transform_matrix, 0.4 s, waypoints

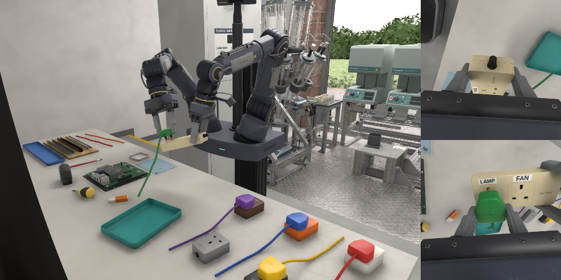R 588 150 202, 15 36 -92, -37 88 29, 47. L 536 250 186, 16 -14 -98, 93 35 10, 66. Camera 1241 934 502, -71 -63 -32, -66 75 -3
right matrix: -0.918 -0.367 0.148 0.588 -0.295 0.884 0.363 0.150 -0.264 0.289 -0.920 0.202; gripper: 0.047
left matrix: -0.330 0.931 0.156 0.536 0.925 0.352 -0.143 0.250 -0.188 0.098 -0.977 0.186; gripper: 0.066

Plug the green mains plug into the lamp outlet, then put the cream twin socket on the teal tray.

right matrix: -0.920 -0.365 0.143 0.587 -0.293 0.882 0.368 0.152 -0.260 0.297 -0.919 0.193; gripper: 0.037
left matrix: -0.328 0.931 0.158 0.536 0.925 0.351 -0.146 0.250 -0.191 0.098 -0.977 0.187; gripper: 0.056
